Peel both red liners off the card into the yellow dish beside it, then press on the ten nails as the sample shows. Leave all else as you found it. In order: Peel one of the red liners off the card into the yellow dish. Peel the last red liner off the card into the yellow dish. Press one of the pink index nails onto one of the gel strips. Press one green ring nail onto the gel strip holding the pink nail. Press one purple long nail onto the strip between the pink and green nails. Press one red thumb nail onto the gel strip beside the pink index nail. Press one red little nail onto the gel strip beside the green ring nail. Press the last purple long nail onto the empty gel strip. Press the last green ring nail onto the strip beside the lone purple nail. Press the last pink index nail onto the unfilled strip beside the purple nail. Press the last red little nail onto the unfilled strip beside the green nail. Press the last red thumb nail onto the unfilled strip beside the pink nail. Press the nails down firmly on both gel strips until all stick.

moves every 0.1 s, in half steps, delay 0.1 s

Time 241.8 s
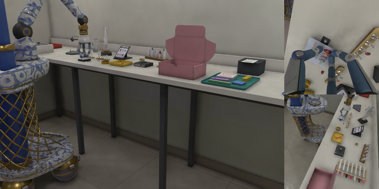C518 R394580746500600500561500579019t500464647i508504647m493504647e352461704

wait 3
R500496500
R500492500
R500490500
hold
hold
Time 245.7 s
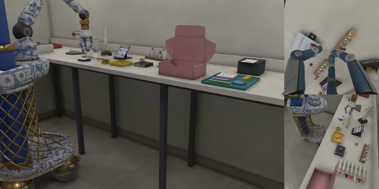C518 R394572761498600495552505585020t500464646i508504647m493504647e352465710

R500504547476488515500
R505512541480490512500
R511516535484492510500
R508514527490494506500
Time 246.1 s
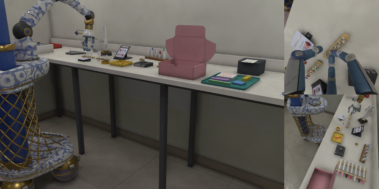C518 R395573770490597480544523587019t500465646i508504647m493504647e358479722

R505510516494496503500
R503506506
R503502504
R502500501500500500500
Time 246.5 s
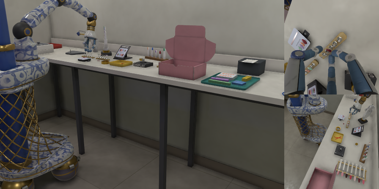C518 R395575772488596476542526587019t500465646i508504647m493504647e359483725

hold
hold
R500500500
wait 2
R499504497
R497510496
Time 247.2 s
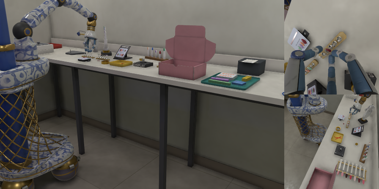C518 R395575772488596476542526587019t500465646i508504647m493504647e359483725

R498512495
R498512495500502500500
R498510495
R497508496
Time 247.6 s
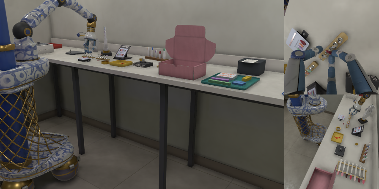C518 R395578771488596476543527586019t500465646i508504647m493504647e359483725

R499504497
R499502497
hold
hold
hold
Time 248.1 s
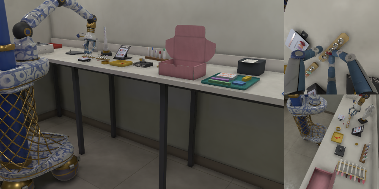C518 R395579771488596476543526586019t500465646i508505647m493504647e359483725

hold
hold
hold
R500500500
hold
hold
Ri500501500
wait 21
Rt500501501
R500502500
hold
hold
Rt500501500
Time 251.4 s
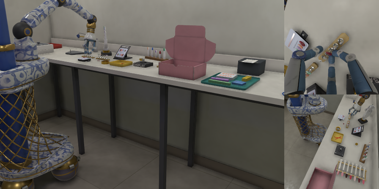C518 R395579771488596476543526586019t500466647i508506647m493504647e359484725

hold
Rt500501500
Rt500501500
Rt500501500
Rt500501500
Rt500501500
Rt500501500
Rt500501500
Rt500501500
Rt500501500
Rt500501500
Rt500501500
Rt500502500
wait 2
Rt500502500
hold
Rt500502500
Rt500502500
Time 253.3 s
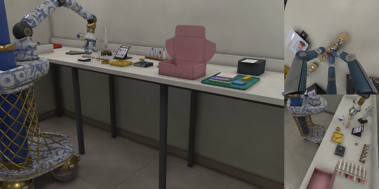C518 R395579771488596476543526586014t500473647i508506647m493504647e359483725

Rt500502500
Rt500502500
Rt500502500
Rt500503499
hold
Rt500503499
hold
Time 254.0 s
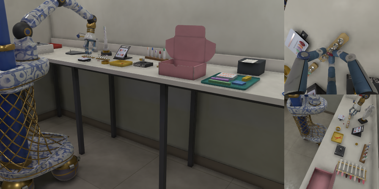C518 R395579771488596476543526586012t500476647i508506647m493504647e359483725

hold
hold
hold
hold
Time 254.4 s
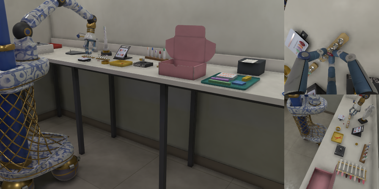C518 R395579771488596476543526586011t500477646i508506647m493504647e359483725

hold
hold
Rt500499500
hold
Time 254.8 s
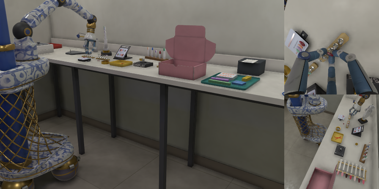C518 R395579771488596476543526586012t500477646i508506647m493504647e359483725

hold
Rt500499500
Rt500499500
Rt500499500
Rt500499500
Rt500499500
Rt500499500
Rt500499500
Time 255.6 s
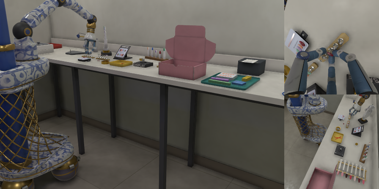C518 R395579771488596476543526586013t500475646i508506647m493504647e359483725

Rt500499500
Rt500499500
Rt500499500
Rt500499500
R498498499t500499500
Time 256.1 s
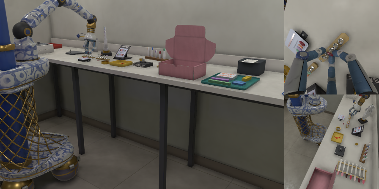C518 R395579771488596476543526586014t500473647i508506647m493504647e359483725

Rt500499500
Rt500498500
hold
R499498497
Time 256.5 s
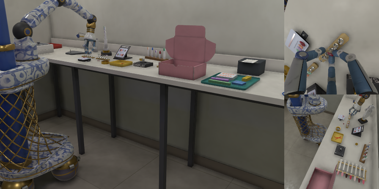C518 R395579770488596476543526586015t500472647i508506647m493504647e359483725

Rt500498500
Rt500499500
R500500500
hold
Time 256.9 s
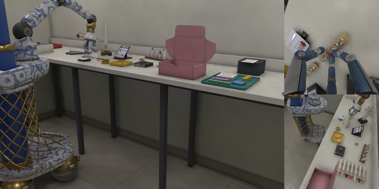C518 R395579770488596476543526586016t500470647i508506647m493505647e359483725

hold
hold
R502500501
R501500503
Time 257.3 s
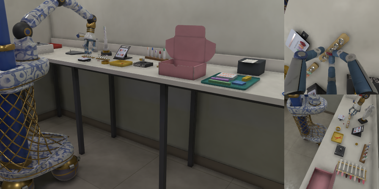C518 R395579770488596476543526586016t500470647i508506647m493505647e359483725

hold
R499498502
hold
hold
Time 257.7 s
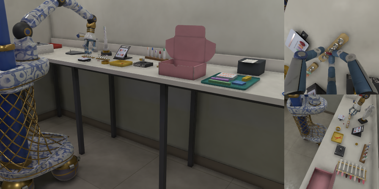C518 R395579771488596476543526586016t500470647i508506647m493504647e359483725

hold
Rt500502500i499498499
hold
hold
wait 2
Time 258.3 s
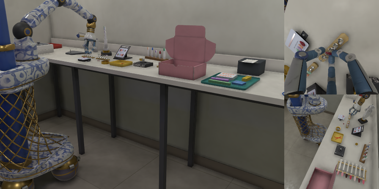C518 R395578771488596476543526586014t500472647i508504647m493504647e359483725

hold
hold
hold
hold
Rt500498500
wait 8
R500500500500494500500
R500500500501486503500
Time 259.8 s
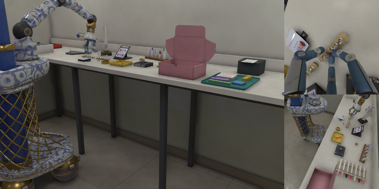C518 R395579771489596476540526588015t500470647i508504647m493504647e359483725

R500500500503484504500
R501500498503484504500
hold
hold
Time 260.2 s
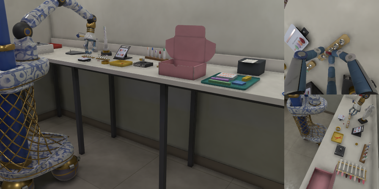C518 R395579771489597477532526591015t500470647i508504647m493504647e360483725

hold
hold
hold
R498498499
hold
